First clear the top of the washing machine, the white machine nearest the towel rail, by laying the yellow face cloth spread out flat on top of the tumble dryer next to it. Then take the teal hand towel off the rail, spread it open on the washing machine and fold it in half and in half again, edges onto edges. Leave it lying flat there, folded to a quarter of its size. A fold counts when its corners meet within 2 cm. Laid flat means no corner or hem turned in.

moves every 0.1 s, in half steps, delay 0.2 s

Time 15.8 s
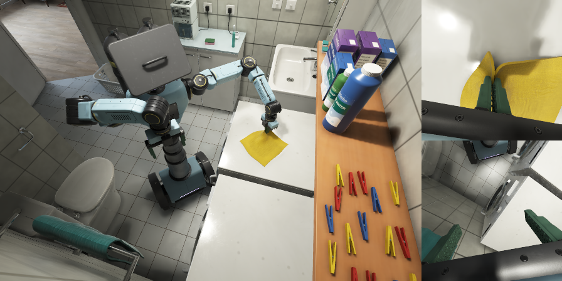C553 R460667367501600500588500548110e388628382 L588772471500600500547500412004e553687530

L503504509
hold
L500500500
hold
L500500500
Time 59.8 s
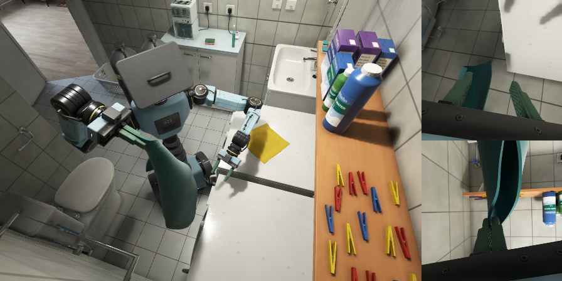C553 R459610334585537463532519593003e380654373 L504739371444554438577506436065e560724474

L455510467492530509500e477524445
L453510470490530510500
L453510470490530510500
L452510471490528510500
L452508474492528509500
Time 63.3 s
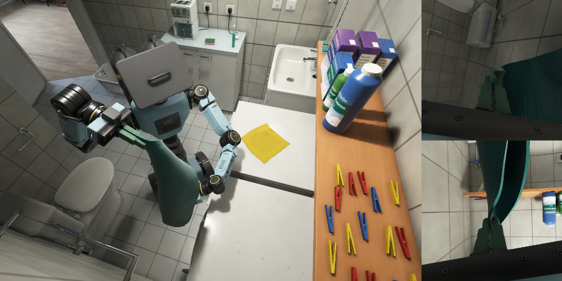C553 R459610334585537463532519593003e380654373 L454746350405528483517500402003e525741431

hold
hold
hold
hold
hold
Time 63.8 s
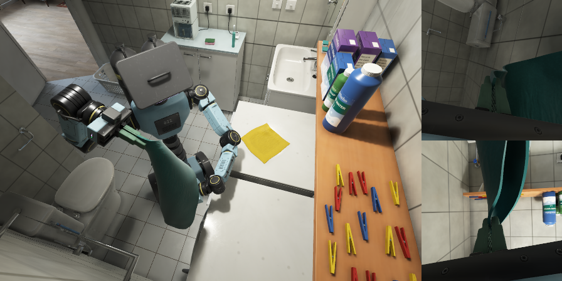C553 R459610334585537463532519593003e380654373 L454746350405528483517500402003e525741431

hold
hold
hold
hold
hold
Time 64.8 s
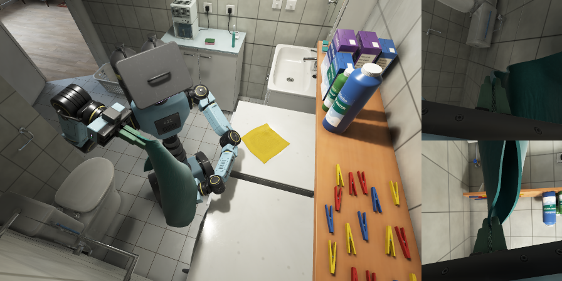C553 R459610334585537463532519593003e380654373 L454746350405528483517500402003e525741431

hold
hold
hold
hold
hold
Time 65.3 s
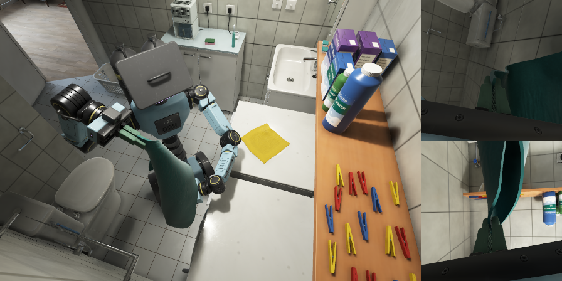C553 R459610334585537463532519593003e380654373 L454746350405528483517500402003e525741431

hold
hold
hold
hold
hold
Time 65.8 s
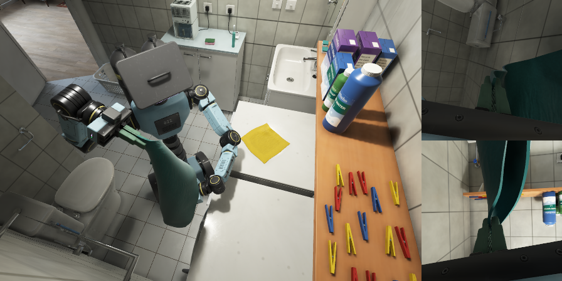C553 R459610334585537463532519593003e380654373 L454746350405528483517500402003e525741431

hold
hold
hold
hold
hold
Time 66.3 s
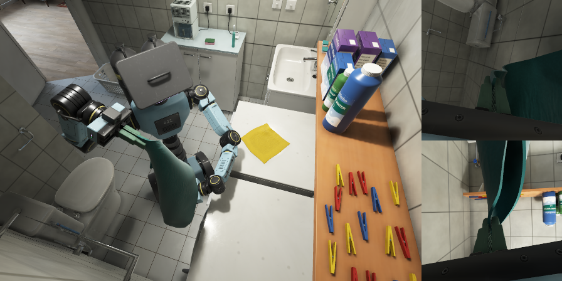C553 R459610334585537463532519593003e380654373 L454746350405528483517500402003e525741431

hold
hold
hold
hold
hold
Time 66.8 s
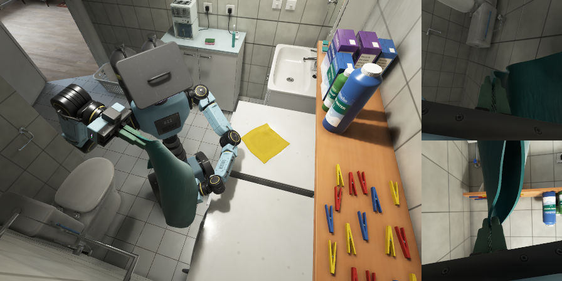C553 R459610334585537463532519593003e380654373 L454746350405528483517500402003e525741431

hold
hold
hold
hold
hold
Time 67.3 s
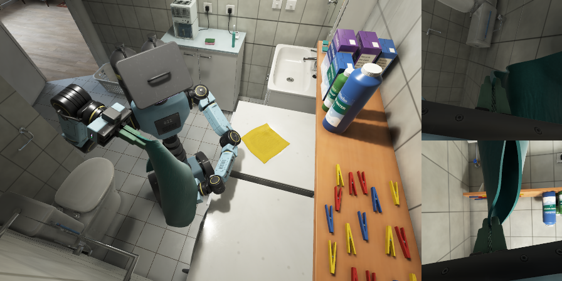C553 R459610334585537463532519593003e380654373 L454746350405528483517500402003e525741431

hold
hold
hold
hold
hold
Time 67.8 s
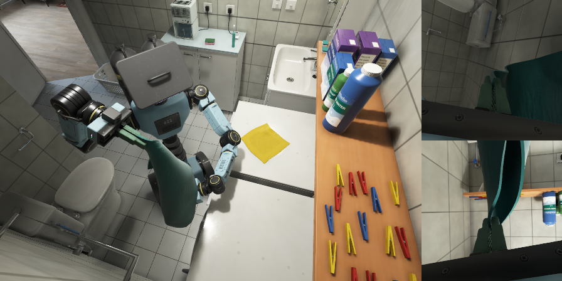C553 R459610334585537463532519593003e380654373 L454746350405528483517500402003e525741431

hold
hold
hold
hold
hold
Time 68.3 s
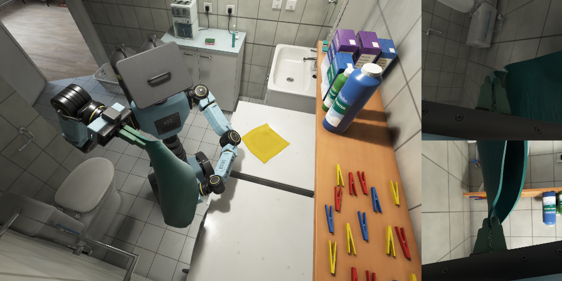C553 R459610334585537463532519593003e380654373 L454746350405528483517500402003e525741431

R493500495502504497500 L514482505497492498500
R488502489508510496500 L528460512495484494500
R481504485513514492500 L545436519490478490500
R478506482517518490500 L558422525486472488500e577458553
R478512480520518489500 L564418527486468488500e580446560
R481514482521518488500 L566418528486468488500
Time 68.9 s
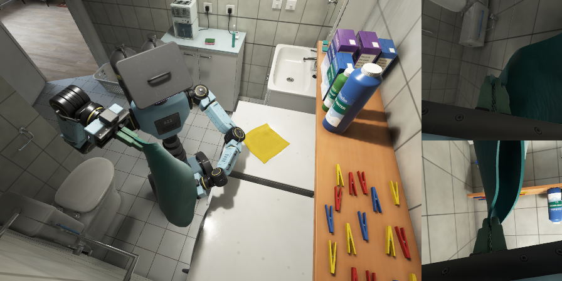C553 R456610331584536459540511591003e377655372 L461736353410531469530493405003e538735439

R483518483521520488500 L567422529485470487500
R485520483520520489500 L570424529486468485500
R489524485520520489500 L573430528487468486500
R490524486518520488500 L573434528486468488500
R494526488518520488500 L573440528485468487500
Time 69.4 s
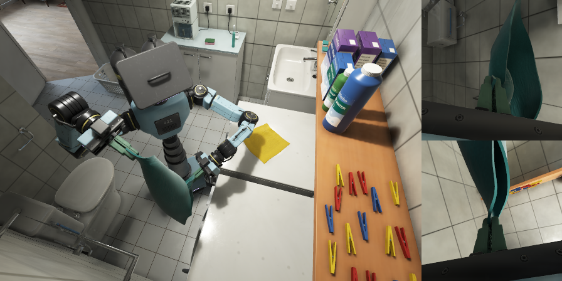C553 R452614327580536451555491583003e373658370 L477717360426536443553478418003e552723453

R495528489521520488500 L574444530486468485500e527452567
R498530492520520485500 L576448531487472484500
R500530493519520484500 L579452530488474482500
R506536495519520479500e478522492 L583458528488478479500
R509540497518520474500e474526492 L591458524488480475500
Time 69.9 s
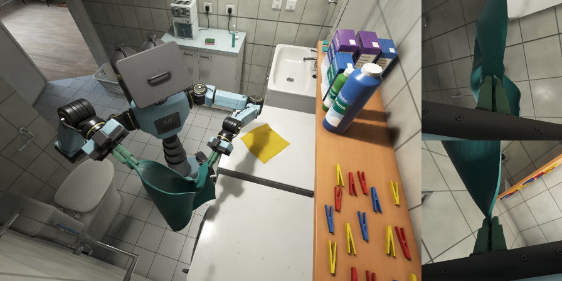C553 R450623323574536443568468566003e367664366 L499700369454535418570458442003e561709474

R512544501517520473500 L597458518489482473500
R515550503518520474500 L601458512489482473500
R518556503519520472500 L608462506489482473500
R522560503519520472500 L607466503489482473500
R520562502519520472500 L608468499488482472500e500488524
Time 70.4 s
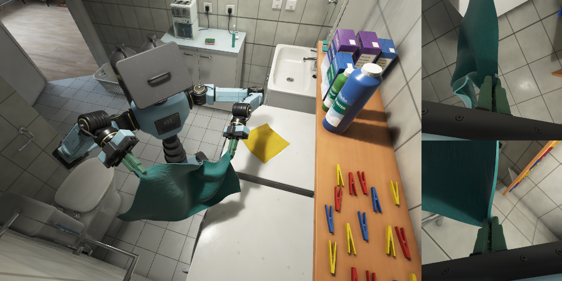C553 R454635323570529434567442546003e361672363 L525689374477533409567437460003e563705486

R522562503519520472500 L608472495488480472500
R522562503518520474500 L605478492488480475500
R523564501517520473500 L603484491488482475500
R524562500515520471500e511526488 L600490489491482474500
R525560495514516473500 L597496487494482474500
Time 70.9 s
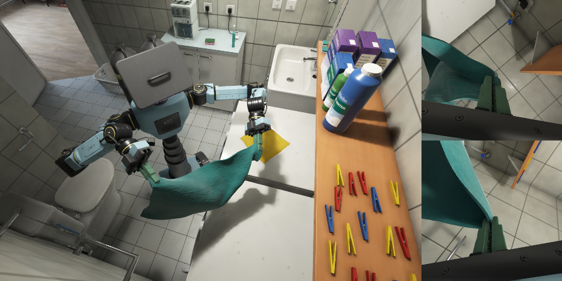C553 R459652324563524426556420522003e362680359 L554681373501526403554418479003e563704491

R530558492511514474500 L599504481497482473500
R536560486508512474500 L604510477498480474500
R541560480505512475500 L607516472498480474500
R543560476505512475500e541542487 L608520467498480474500
R542560471507514476500e541540490 L603524464498482474500
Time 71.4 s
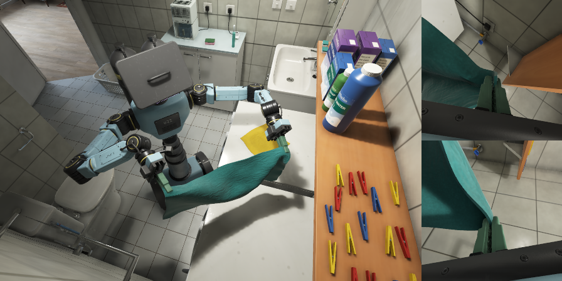C553 R468668321558517420536407507003e369690355 L582681368523519405535407490003e563705486

R543560466507512476500e545544492 L599526459498482474500
R543562462505512475500e549566492 L589530452499480473500
R540562457505512475500e555588494 L578532447498480474500
R533562452504510476500e551602504 L563534441498484479500
R525562449501508481500e544602511 L549538439498488482500
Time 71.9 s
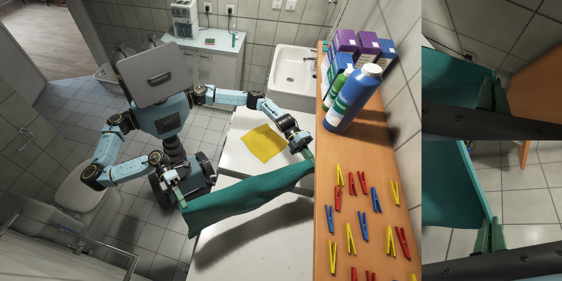C553 R480685312551509414514401498003e382706353 L608688357542510410513401495003e561708470

R514548451498506489500e533576513 L532534447498494489500
R506536460498504496500e519552511 L518532459498498496500
R502526465e513536509 L513526467497500498500
R502526465498502499500e512536511 L512530469
R500534476e511542512 L511536481
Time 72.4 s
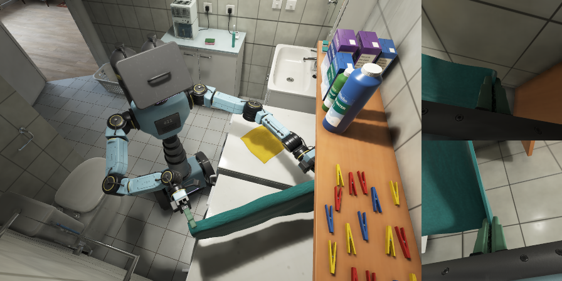C553 R485698300547504412502400497003e390725356 L618698343549504413502400497003e554709453

R492550504502504501500e500548514 L504552508502502501500
R484560537505506503500e488546514 L494566537507504505500
R478562567509506504500e482542512 L487568564510506507500
R473564581515506506500e482538512 L482562580513506506500
R471560584519508508500e489534512 L479558583517506507500
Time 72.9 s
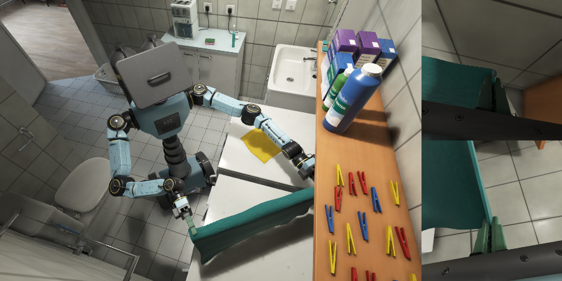C553 R484711301545506411503400495003e389737360 L618711344547507412504400494003e556716460

R470558582519510511500e496530512 L480556581519508508500
R473560578519508511500e500528514 L480558578520508509500
R474560577520508509500e507540522 L481560577520506509500
R474562577520508509500e514552532 L481562574520506509500
R473564574520508509500e518560541 L482566572522506510500
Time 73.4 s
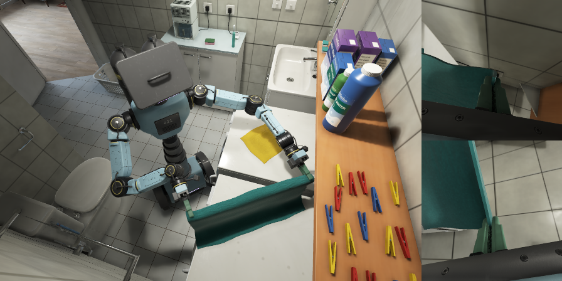C553 R477727323539524411510403478003e388746364 L612727364539523411509403479003e562718484

R476564571520508509500e519560550 L483566571522508510500
R475568568520508509500e521568561 L482568568522508508500
R476570566519508508500e521576575 L483570566520506506500
R476572563519508508500e516576586 L485572565520504506500
R479568558517508507500e513566587 L486566563517504507500
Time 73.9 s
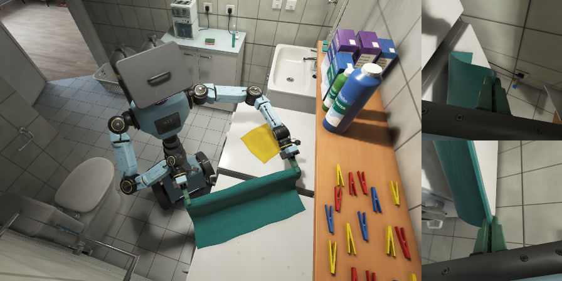C553 R472745342532543415514410460003e393765379 L607745382531542415514409460003e562716499

R481560552514506507500e510556584 L486562559515504506500
R483554546511504505500e504548583 L488556553512504504500
R483546542509504504500e499540579 L489548548511502502500
R486542539507504505500e496530565 L488542545509502501500
R488534531505502503500e494518544 L492534540509502501500
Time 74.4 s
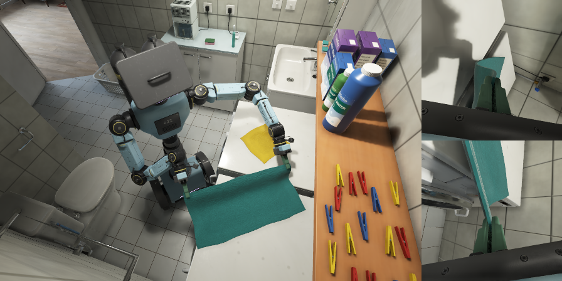C553 R467762357526555421516416447003e395780402 L603762397525554420517416449003e561716509

R491522523505502503500e494512530 L494524530506502502500
R493512514e500508522 L498514520
L500506510
R497502501
hold
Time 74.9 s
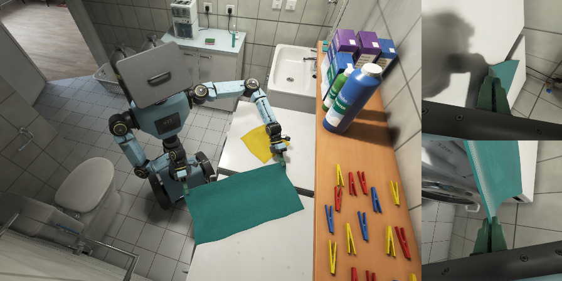C553 R465769363523559422517419444003e394783410 L601769404523558421517418445003e560715513

L502498504
hold
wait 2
R499486494506500502500e520498506 L504486498509498501500
R500474490512498504500e541492511 L506474492515494503500
R502464480518498505500e555482494 L510464482521492505500
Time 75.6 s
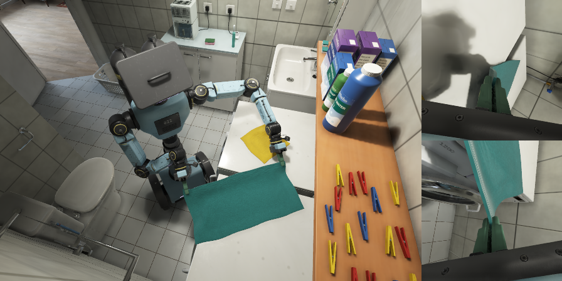C553 R465769363523559423517419444003e395783411 L600769404522558422517419444003e560715512

R504458466520498506500 L511460474523490506500
R511456449515498506500 L515456457517490504500
R514458434509500504500 L518458442511488502500
R514468427 L521468434506488502500
R515482425e515470454 L521482434503488499500
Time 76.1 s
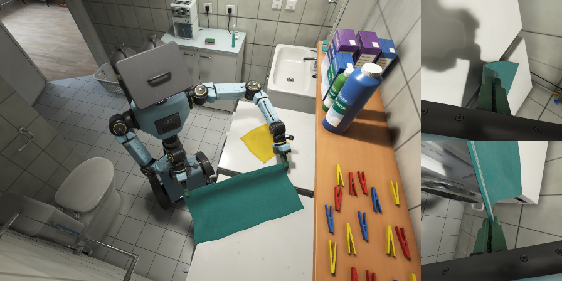C553 R468759354522571433521429433003e409776405 L603759396524571433524429434003e562715499

R516498424496500499500 L521500434498488496500
R516510424491500499500 L521514434493488495500
R514520430489500498500 L519524438492488494500
R513524439488500496500 L518526446490490493500
R510524446488500496500 L515526454490492493500
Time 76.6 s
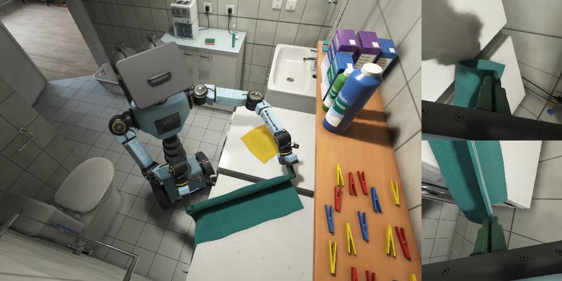C553 R472758334522569431521428434003e411771397 L607758377531569435529428437003e562719480

R509522452489500498500 L514524459491492496500
R507522459489500498500e483500486 L512524465491492496500
R505522465489500498500 L510524471492492494500
R504518473491500499500 L509520480493494495500
R503510482494500498500 L508514488495496497500
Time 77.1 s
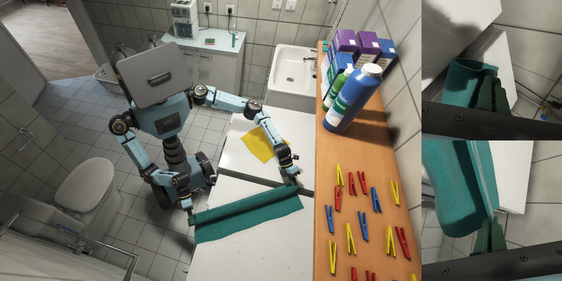C553 R476766322524562425519422441003e407771395 L610765365537562431530422445003e559724470

R500504490
L504502501
hold
hold
hold
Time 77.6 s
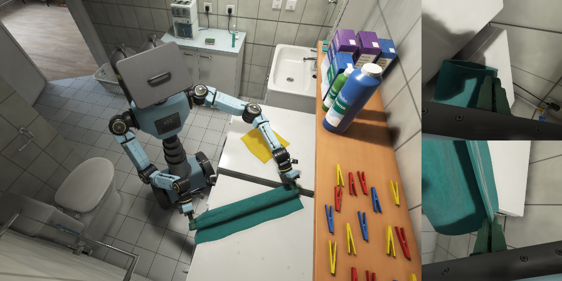C553 R476768319525559424518420443003e406772395 L611768362540559430529420448003e558725468

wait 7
R500500500500500500500 L500500500500500500500
hold
hold
hold
R498496499500500500523 L502500501500498500523
R497494498499500502500 L503500502
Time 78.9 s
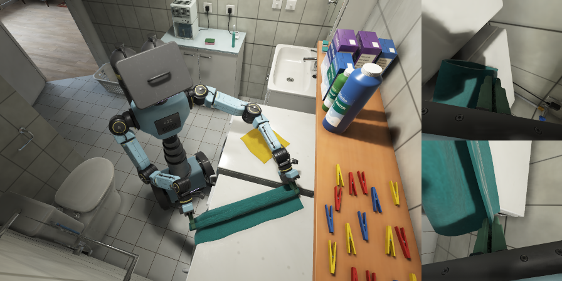C553 R477769319525560424518420443003e406772395 L611768362539559430529419448003e558725468

R495490497 L502500504500496500500
R499490497497500501500 L501498503
R501492498497502501500 L500496500
R502494501 L500494500
R501490503 L500490500499500502500
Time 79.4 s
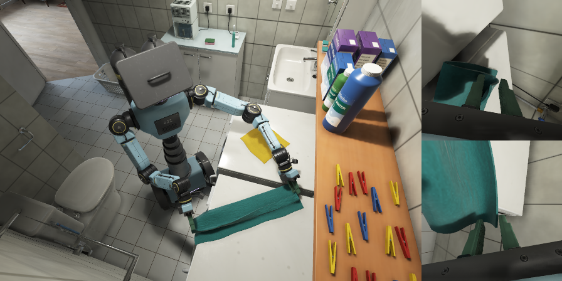C553 R476767318524559423518419444026e406772395 L611767363541559431529419449026e558725468

R499476504 L499476504
R498460511 L498460511
R495446518499498502500 L493444517498500499500
R489434526498496503500 L486436527
R473428540498490506500e495494487 L470432540498502499500
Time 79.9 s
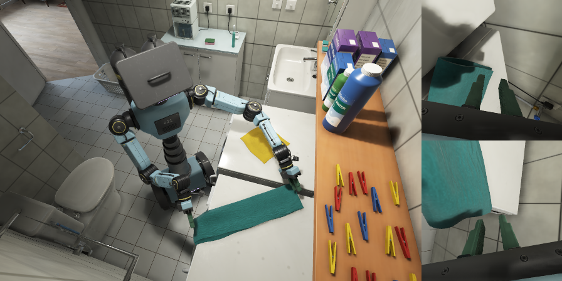C553 R475759321524558423519419445026e408770394 L611759365541559430530419449026e560722472

R455430554498484511500e483498483 L449434552498504499500
R442432560495482514500e477500484 L434438557497504498500
R439438557494480515500e475498483 L429448553496504499500
R447452539493476514500 L436466533496504499500
R456466518493474514540 L444482510497502498540
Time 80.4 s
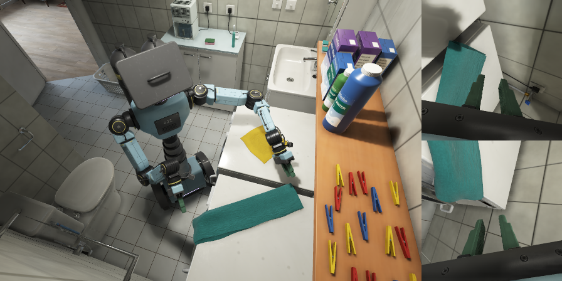C553 R463741335530558424534419452026e404769390 L597742378540556428527417451026e563716492

R459474503490472515540 L447492492498502496540
R461476500488468514540 L444494486498502496540
R459480496488468514540 L440496481498502496540
R457482492488468514540 L438496477497502498531
R456484489488466514500 L436496473495502497500
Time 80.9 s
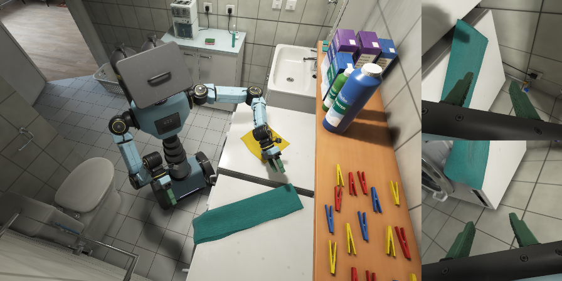C553 R452733337543555428555421472074e393769384 L581739378541553426523415453077e563716493

R455484491488468514500 L434494472496502495500
R456486489488468514500 L431496469496502495500e499504463
R457488488490468515500 L430496468496502495500e496506456
R459490489490468515500 L428496467498502496500
R461490490488466514500e425480485 L426498466497502498500
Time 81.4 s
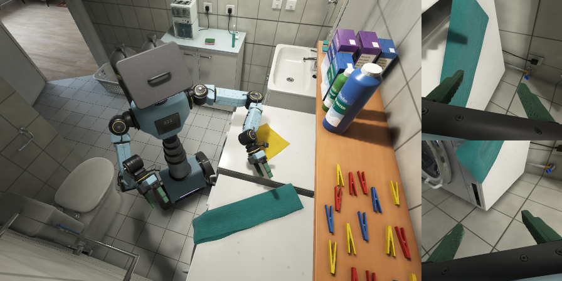C553 R440729334556554438570428500100e378767379 L563738370542548423519413455094e562719483

R464492489489466512500e414474484 L426500466495502497500
R465492491489468512500e428476489 L425498468496502495500
R470494494488468514500e453482494 L428498470498502496500
R475496495486470513500e462486498 L427500469498502496500
R477496494489474509500e468490500 L424500469497500498500
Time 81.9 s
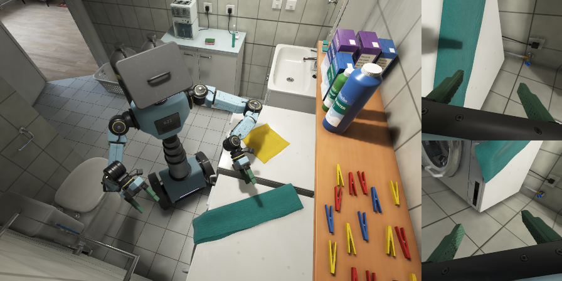C553 R430727332567556451573439531100e360761376 L543737361542544421515411458094e558723468

R477496494488476506500 L420502469497498498500
R479496495487478505500 L415506468497498498500
R481496496487480505500 L410510465497498498500
R479498495487480505500 L404512463497498498500
R479498495487478505500 L400514462497498498500e436512420
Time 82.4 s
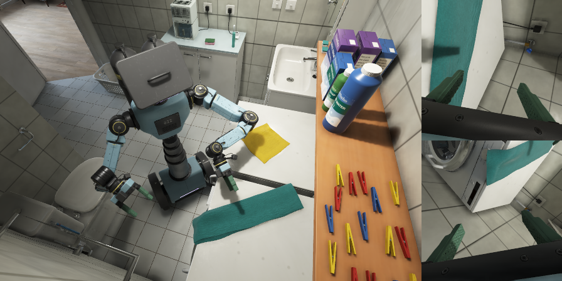C553 R425726330573555459568449552100e354759377 L524738353543541420513409460094e551726453

R481496496487478505500 L400516462497498498500
R482496495487480505500 L400516462497498498500
R483498496487480505500 L400522462497498498500
R483498496487478505500 L400522462497498498500
R484498499487478505500 L406524464497498498500
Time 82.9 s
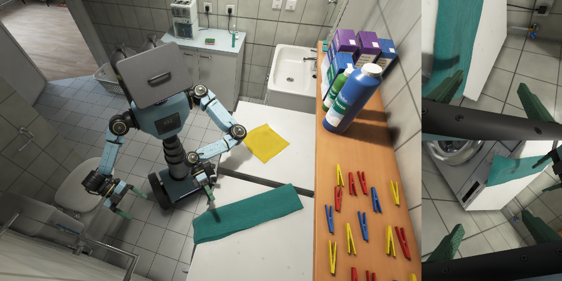C553 R419725329577554468557461572100e348757377 L494743342546537420512408464094e529732429

R485498497487480505500 L411524467496498499500e417506458
R487498498487480505500 L418528470497498498500
R488498499487480505500 L424528472497498498500
R489500498487480505500 L434530476497498498500
R491500499485478507500 L443530480
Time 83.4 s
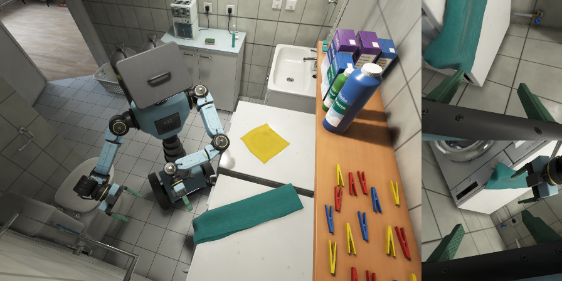C553 R415724329580555477543474586100e345755377 L470750333549534420511406467094e506734418

R493500500485478507500 L458530483497500498500
R494498501487480505500 L469532488496498499500
R497500501488480504500 L483534493496498499500
R497502501488482504500 L493536495495498497500
R499502502489482502500 L505542493493496495500
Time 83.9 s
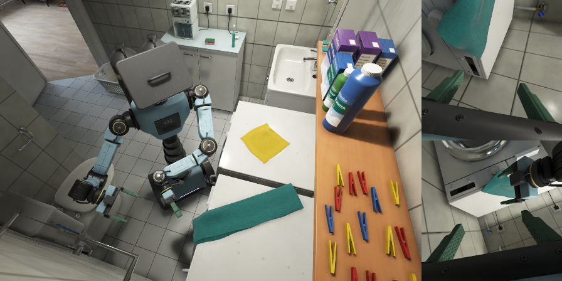C553 R413724328581556485526488596100e344752375 L460759329551530420511405471094e492738416

R500502500492484502500 L511550491492496497500
R500504500492484502500 L520558489491496496500
R500504500490484500500 L526560491491496496500
R500504500492488502500 L523548494495496497500
R500504500494492501500 L518536495497498498500
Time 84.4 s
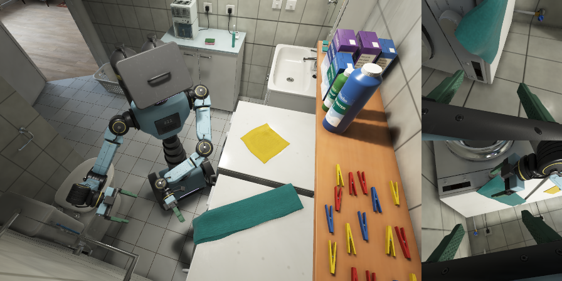C553 R413725329582557493510497599100e344751375 L464772326556522420508403479094e488745419

R500502500497496501500e494494501 L511518498
hold
L500500500
hold
L502500497500500500496
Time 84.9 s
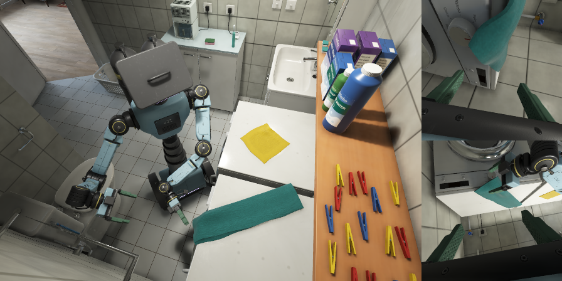C553 R413725329582557495506500600100e344751375 L466777326557520420507402480094e487746420

L520500489
L537500482
L546502479e522488496
L548502477
L545500477
